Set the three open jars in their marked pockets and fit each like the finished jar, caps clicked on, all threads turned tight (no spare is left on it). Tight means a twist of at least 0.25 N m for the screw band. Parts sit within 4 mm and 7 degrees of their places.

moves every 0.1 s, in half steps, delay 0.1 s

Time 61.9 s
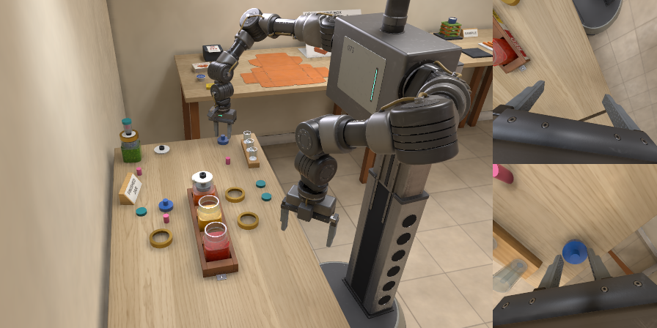C534 R479736645500600500405500530046e512622673 L541686443500600500588500453110e576586403

R500500500500506500500
hold
hold
hold
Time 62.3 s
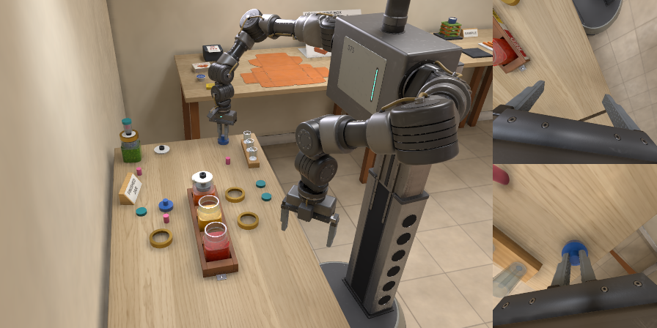C534 R479736645500600500406500533017e512622673 L541686443500600500588500453110e576586403

R500500500500500500494
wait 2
R500468498
R500436490500498500500
R497420462500492500500
R498426430500486500500
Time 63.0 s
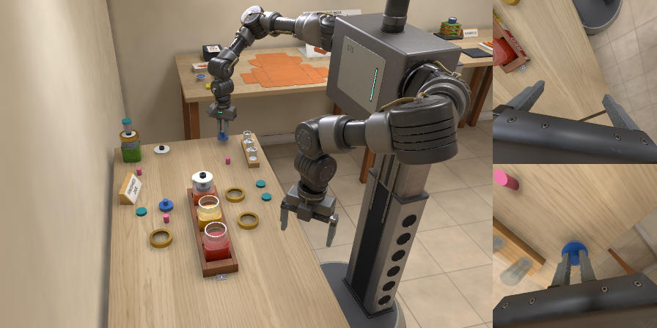C534 R479726642500600499405500532017e514618675 L541686443500600500588500453110e576586403

R497442404502480500500
R496454390502478500500e450482448
R494464386500476498500e440484432
R494466388500476498500
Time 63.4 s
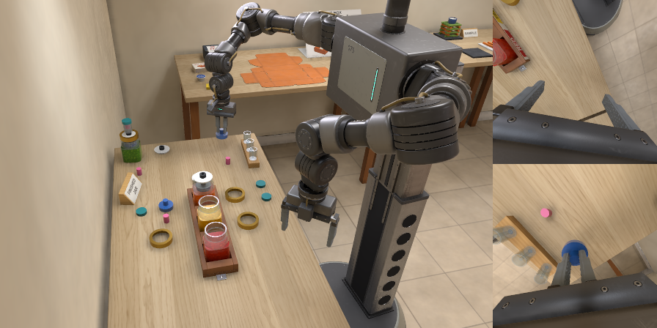C534 R478717622499600500402499518017e505614666 L541686443500600500588500453110e576586403

R496468388500476500500
R498468388500476500500
R496466388498476500500
R496464386498476500500
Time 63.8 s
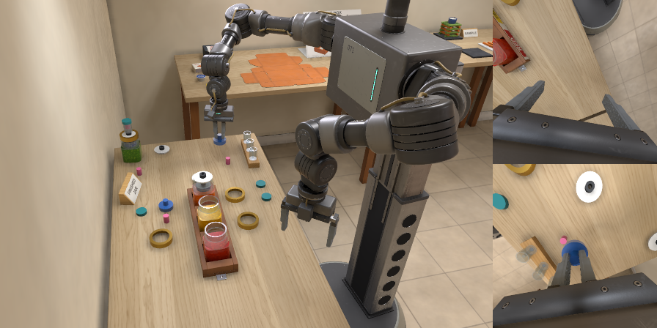C534 R477710600500600500400500501017e495612650 L541686443500600500588500453110e576586403

R496466388500476500500
R496466388500478500500e461478401 Le500502500
R496466388500478500500e467476399
R496464388500476500500e474476397
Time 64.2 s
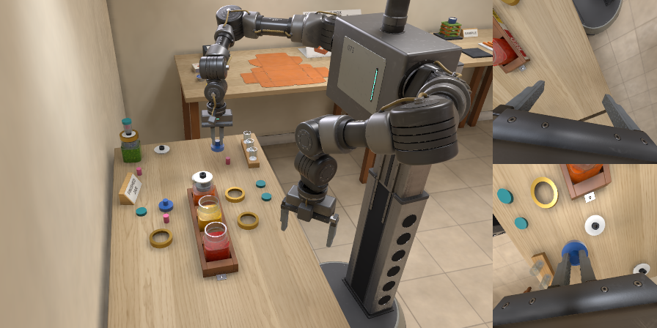C534 R476704578500600500401500486017e487608631 L541686443500600500588500453110e576586403

R496466388500476500500e480480397
R494466388500476500500e486478393
R496472388500476500500
R496476388500476502500
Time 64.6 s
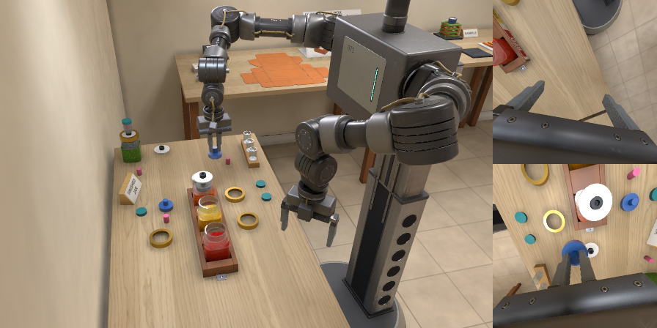C534 R476697556500600500405500470017e484604611 L541686443500600500588500453110e576587403

R496482384498476502500
R494490384498476500500
R496500384500476500500
R496504384500476502500
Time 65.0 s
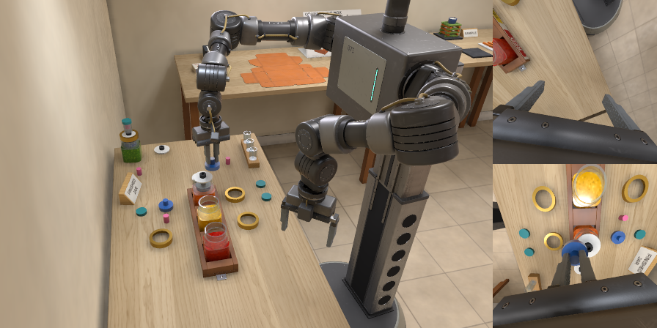C534 R475695533500600500411500454017e486603588 L541686443500600500588500453110e576586403

R496508384500476502500
R494508388500476502500
R495510402500480500500
R497508426498484500500
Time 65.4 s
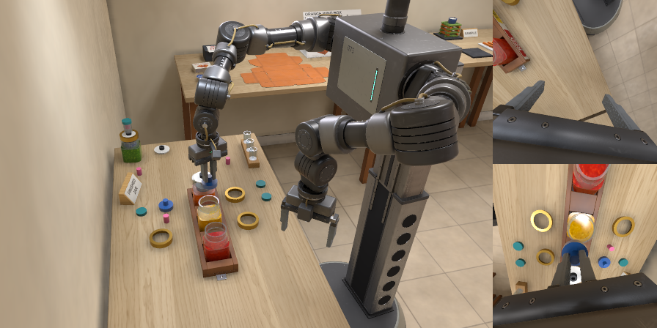C534 R474697511500600500419500441017e494605564 L541686442500600500588500453110e576586403

R497504458
R498500486498496502500
hold
hold
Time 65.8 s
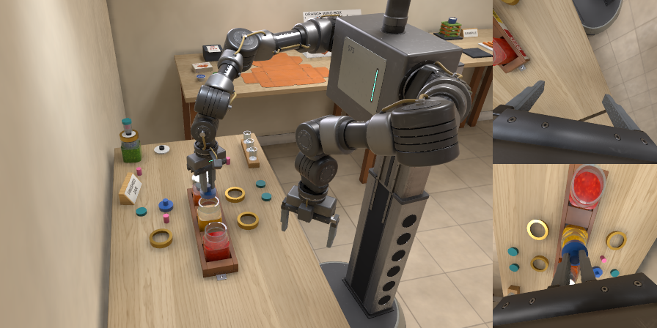C534 R474698506499600499422499438017e497607559 L541686442500600500588500453110e576587403

hold
R500520502502500500500
R502540506
R502546506
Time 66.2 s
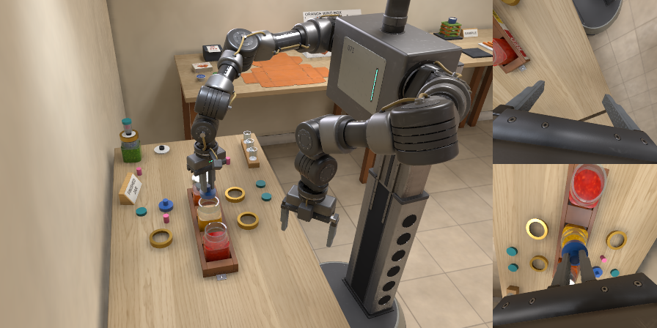C534 R474701506499600500422500438017e497609558 L541686442500600500588500453110e576587403

R500534504
R500534502
R500538500
R500544500
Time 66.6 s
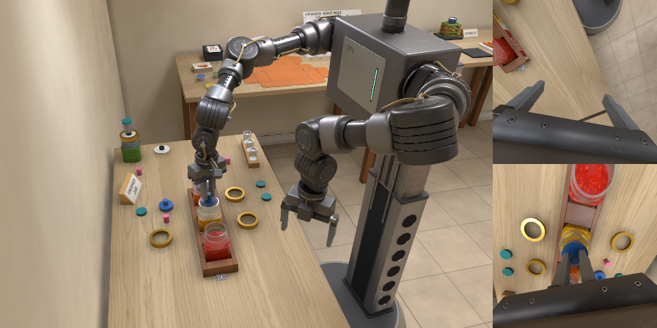C534 R474709507499600500422500438017e498614557 L541686443500600500588500453110e576587403

R500544500
R500538500
R500526500
R500514500
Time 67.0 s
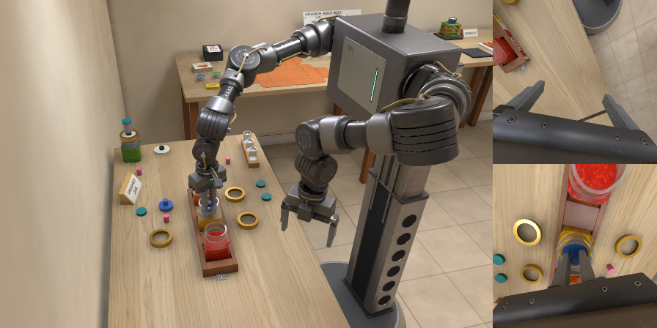C534 R473716506499600500422500438017e500620556 L541686442500600500588500453110e576587403

hold
hold
hold
hold
R500502500500500498510
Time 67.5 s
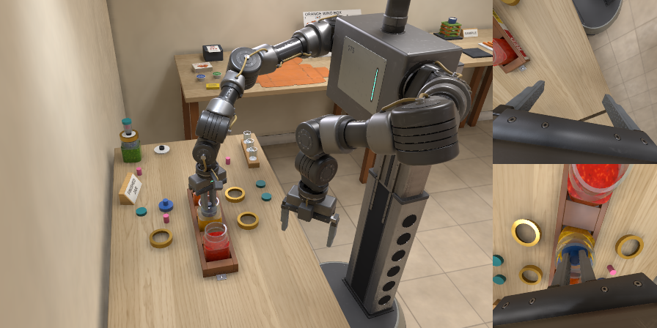C534 R473717507499600500422500438017e500620555 L541686443500600500588500453110e576587403

R500502500500500500507
hold
hold
R500482502
